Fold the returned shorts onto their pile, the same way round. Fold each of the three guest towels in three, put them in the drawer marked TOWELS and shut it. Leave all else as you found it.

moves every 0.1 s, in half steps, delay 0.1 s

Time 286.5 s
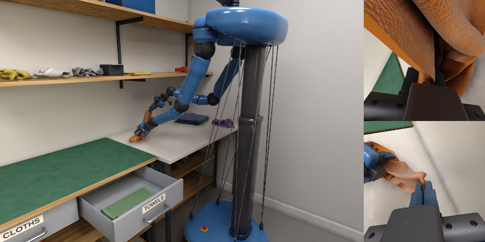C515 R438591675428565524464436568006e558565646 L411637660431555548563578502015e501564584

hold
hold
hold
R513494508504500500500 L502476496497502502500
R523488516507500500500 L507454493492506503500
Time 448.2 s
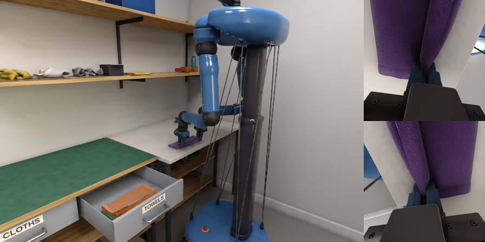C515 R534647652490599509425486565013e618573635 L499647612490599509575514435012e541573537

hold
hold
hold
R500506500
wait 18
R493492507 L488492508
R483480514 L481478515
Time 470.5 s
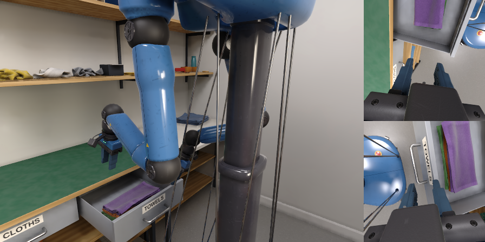C515 R487635476455589496427466559032e589563494 L426605455480597516575526439041e489573390

hold
hold
hold
R500502500 L500502500
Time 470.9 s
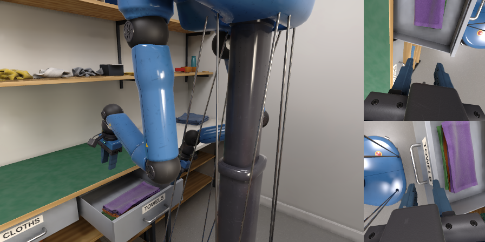C515 R487635476456590496427466559032e589563494 L426605455480597516575526439041e489574390

R500514500e499514503 L500514500e502514499
R500528500e499530503 L500530500e502532499
R500540500e501540502 L500542500e502540499
R500550500e498542501 L500548500e503540498
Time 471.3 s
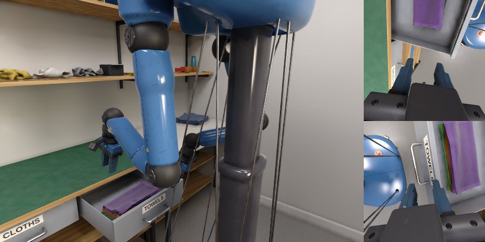C515 R487640476456589496427466559032e589567494 L426610455480597516575526439041e489577390

R500550500e498542501 L500548500e503540498
R500542500e498540501 L500542500e502540499
R500536500e501538502 L500536500e500538500
R500534500e501538502 L500534500e500538500
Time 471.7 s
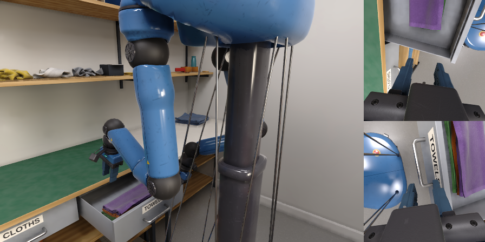C515 R487651476455589496427466559032e589576494 L426620455480597516575526439041e489586390

R500536500e501538502 L500536500e500540500
R500540500e501540502 L500538500e502540499
R500540500e501540502 L500540500e502540499
R500532500e501538502 L500534500e500540500
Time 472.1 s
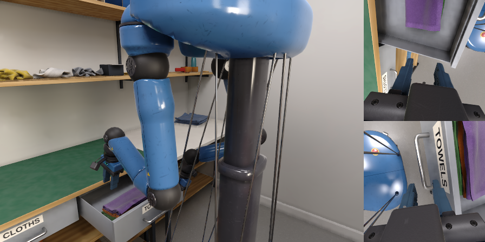C515 R487659476456589496427466559032e589585494 L426628455480597516575526439041e489594390

R500520500e504532502 L500520500e498536504
hold
hold
hold
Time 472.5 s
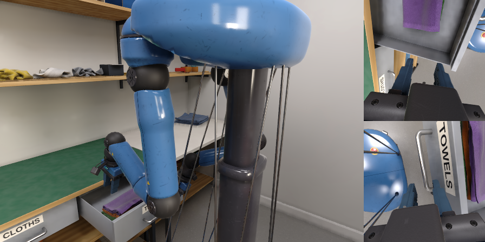C515 R487663476456589496427466559032e589591494 L426632455480597516575526439041e489601390

hold
hold
R494512499501500502500
R488524500
R486528500501500502500
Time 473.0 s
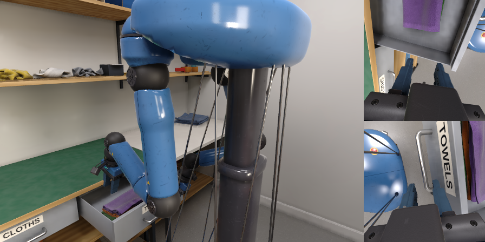C515 R487664476455589496427466559032e589591495 L426632455480597516575526439041e489601390

R486526500
R486526500501500502500
R488526500
R490522499501500502500
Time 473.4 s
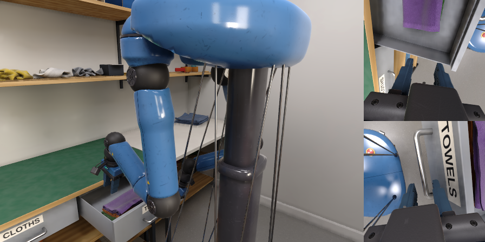C515 R483670476454589497427464559032e585593494 L426632455480597516575526439041e489601390

R490520499
R490518499
R490516499501500502500
R492516498
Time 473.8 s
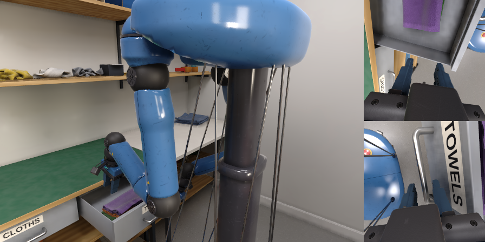C515 R481675476453588497427463558032e582595493 L426632455480597516575526439041e489601390

R493518500
R491518501
R490516499503500501500
R494510499
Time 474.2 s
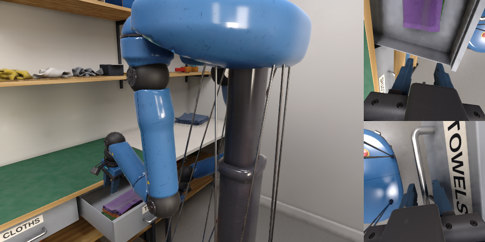C515 R479679476453588498428463558032e579596492 L426632455480597516575526439041e489601390

R500502500500500500500
hold
hold
R500500500500500500468
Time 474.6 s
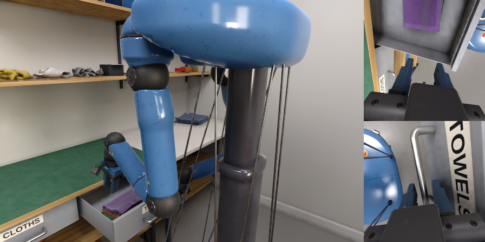C515 R478680476453588499428462558032e578596492 L426632455480597516575526439041e489601390

hold
hold
hold
hold
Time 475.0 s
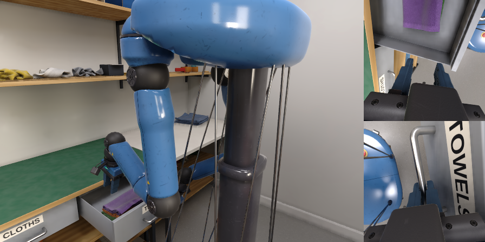C515 R478680476453588499428462558012e578596492 L426632455480597516575526439041e489601390

hold
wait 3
R495500503
R491500508501500502500
R484500513
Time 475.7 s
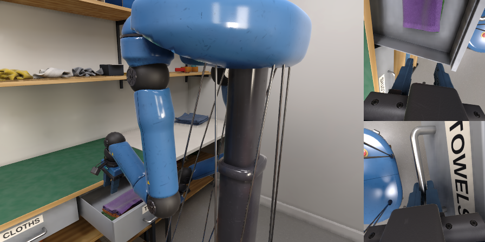C515 R478680476453588498427462557012e578596492 L426632455480597516575526439041e489601390

R478500517502500503500
R470500524503502505500
R464500528504502507500
R460500531505502508500
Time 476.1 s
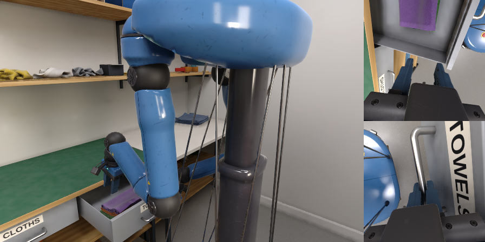C515 R475680479452588499428461557012e576597490 L426632455480597516575526439041e489601390

R460500531507502507500
R461500532506502506500
R460500533504502507500
R460500533504502507500
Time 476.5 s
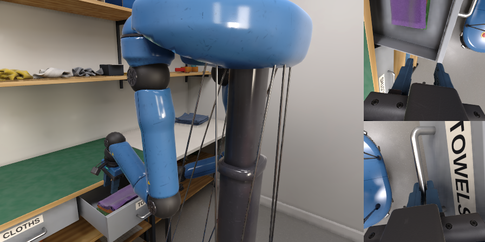C515 R468680484449586501429457556012e572598487 L426632455480597516575526439041e489601390

R459500532506502506500
R459500532507502507500
R459500532
R458500534504502507500
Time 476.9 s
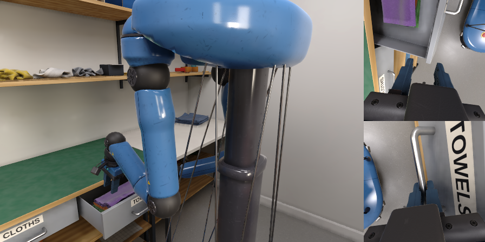C515 R461680490446584504431453555012e567600485 L426632455480597516575526439041e489601390

R455500537505502508500
R455500537508502509500
R453500538508502509500
R453500538505502508500
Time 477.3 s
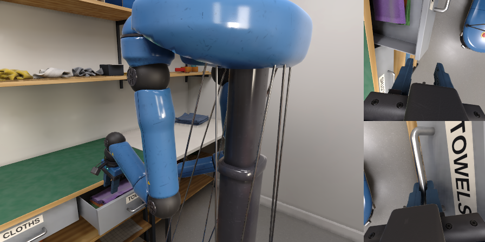C515 R454680496442581507433448553012e561601484 L426632455480597516575526439041e489601390

R455500537505502508500
R455500537505502508500
R455500537505502508500
R453500538505502508500
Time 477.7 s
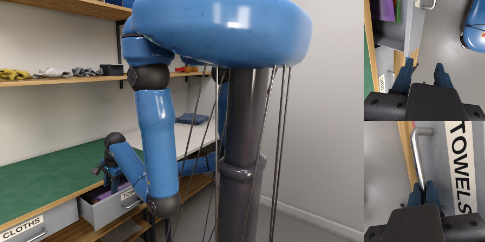C515 R446679502439579509435444551012e555602484 L426632455480597516575526439041e489601390

R454500535507502507500
R455500534508502509500
R459500532505502508500
R459500532505500508500
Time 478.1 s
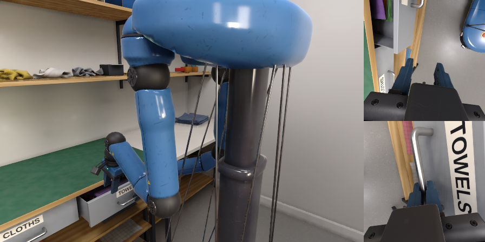C515 R438679508435575512438439549012e548602485 L426632455480597516575526439041e489601390

R459500532505500508500
R460500531505502508500
R460500531505502508500
R465502527505500508500
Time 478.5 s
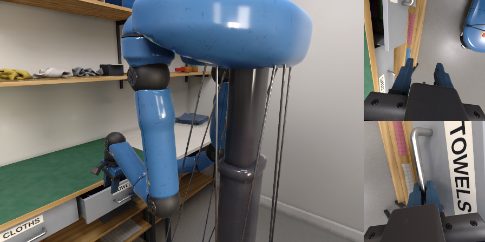C515 R432679513432572515441435547012e542602487 L426632455480597516575526439041e489601390

R471502521504500507500
R476502518503502505500
R476502518503502505500
R474502519504502507500
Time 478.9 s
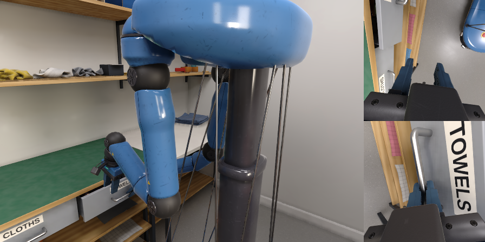C515 R428679517430570516443432545012e537602488 L426632455480597516575526439041e489601390

R474502519504500507500
hold
R487502509
hold
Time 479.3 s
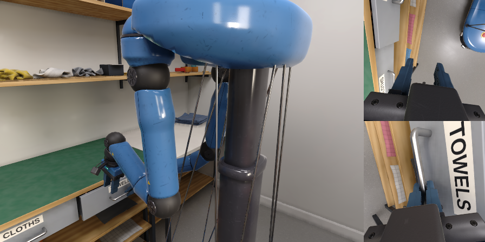C515 R425679519428568518444429544012e535602489 L426632455480597516575526439041e489601390

hold
R488502508
R485502510
R482502512
R482502512
R482502512
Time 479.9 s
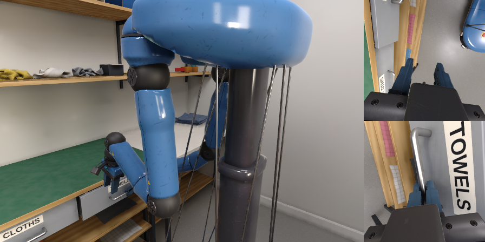C515 R425679519428567518445429544012e534601489 L426632455480597516575526439041e489601390

R482502512
R482502512
R482502512
R482502512
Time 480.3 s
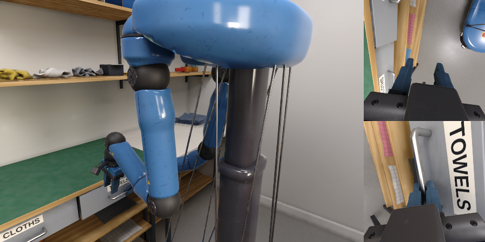C515 R423679521428567518445429544012e532601490 L426632455480597516575526439041e489601390

R482502512
R482502512
R482502512
R482502512
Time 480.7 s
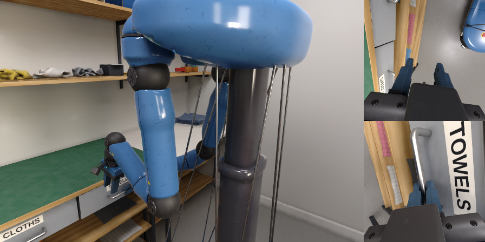C515 R421679522428567518445429544012e530601491 L426632455480597516575526439041e489601390

R483502511
R483502511
R482502512
R480502513
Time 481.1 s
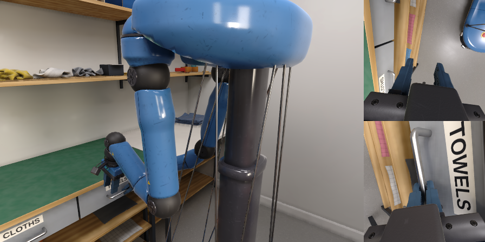C515 R420679523428567518444429544012e528600491 L426632455480597516575526439041e489601390

R478502517 L497502502
R474502519
R497504502500500500500
hold
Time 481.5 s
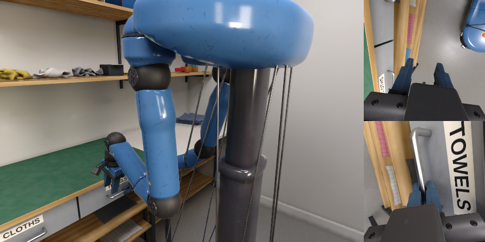C515 R420679523429568518444430544012e527600491 L426632454480597516575526439041e489601390

hold
hold
hold
hold
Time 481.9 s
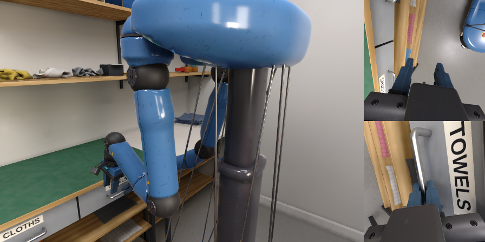C515 R420679523428568518444430544012e528600491 L426632455480597516575526439041e489601390

R498502501
hold
hold
hold
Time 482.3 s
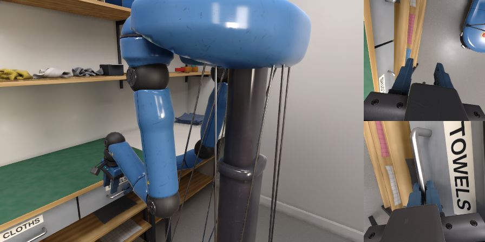C515 R420679523428568518444430544012e529600491 L426632455480597516575526439041e489601390

R498502501500500500520
hold
hold
hold
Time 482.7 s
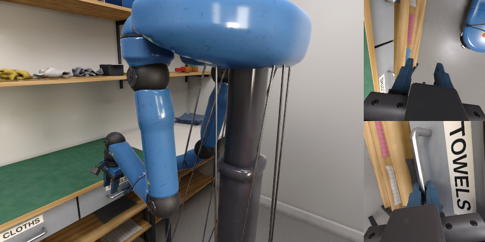C515 R420679523428568518444429544012e529600491 L426632455480597516575526439041e489601390

hold
hold
hold
hold
R502496499
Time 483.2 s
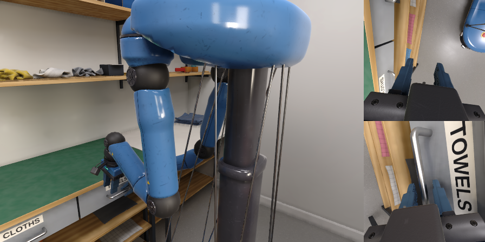C515 R420679523429568518444430544032e528600491 L426632455480597516575526439041e489601390

R511488498501500502500
R519482497
R524478494
R524476494
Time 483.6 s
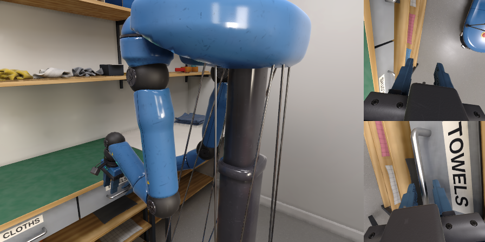C515 R422677523428567518445429544032e532601490 L426632455480597516575526439041e489601390

R524478494
R523476495500500500518
R526474493498502497500
R531470492496504491500
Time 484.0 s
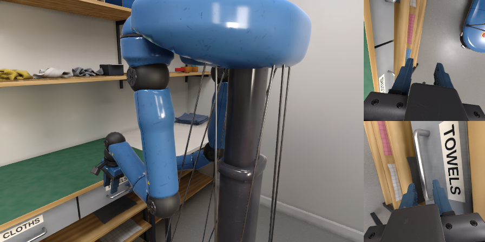C515 R427672521428567518445429544032e540602487 L426632455480597516575526439041e489601390

R532466494498504489500
R532466494498502489500
R531468492497502488500
R532466494497504488500
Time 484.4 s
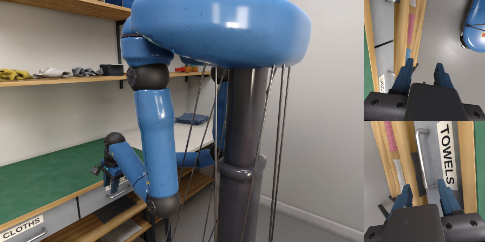C515 R435665520434573518441434547050e547602485 L426632455480597516575526439041e489601390

R543458496496504486500
R552450500496504483500
R555446500495506482500
R555446500494506480500
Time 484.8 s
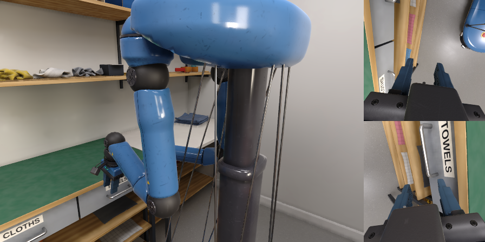C515 R444655519443580518435443550050e553602483 L426632455480597516575526439041e489601390

R556446502494506480500
R556446502495506482500
R557448499494506480500
R550452501495504482500
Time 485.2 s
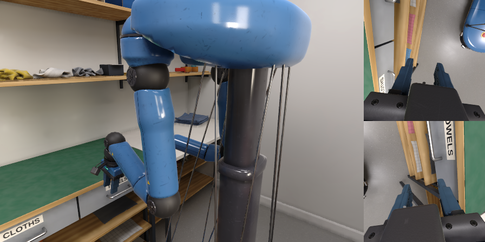C515 R457643519456588517430454555050e557601481 L426632455480597516575526439041e489601390

R529470500498502489500
hold
hold
hold
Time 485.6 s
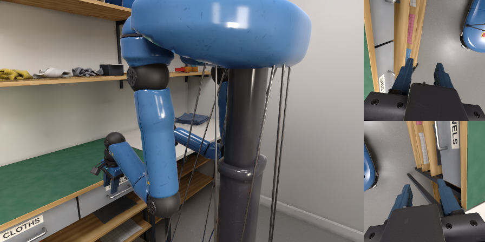C515 R464636519464592516428462558050e557601481 L426632455480597516575526439041e489601390

hold
hold
hold
R498500501
hold
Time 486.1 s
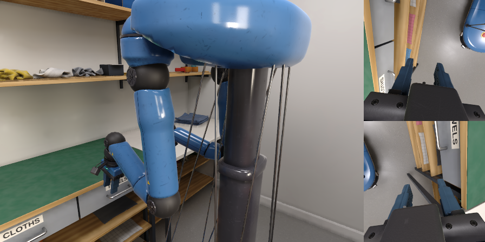C515 R463636519464592516428462558050e557601481 L426632455480597516575526439041e489601390

hold
hold
hold
hold
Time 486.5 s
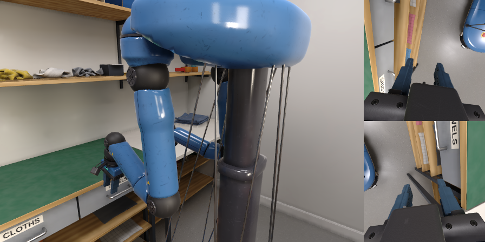C515 R463636519464592516428462558050e557601481 L426632455480597516575526439041e489601390

hold
hold
hold
hold
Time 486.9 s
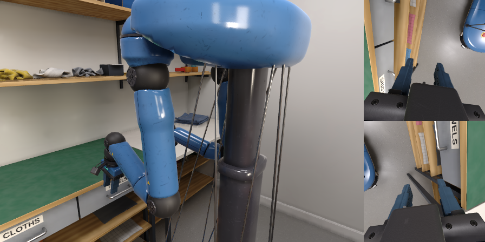C515 R463636519464592516428462558050e557601481 L426632455480597516575526439041e489601390

done
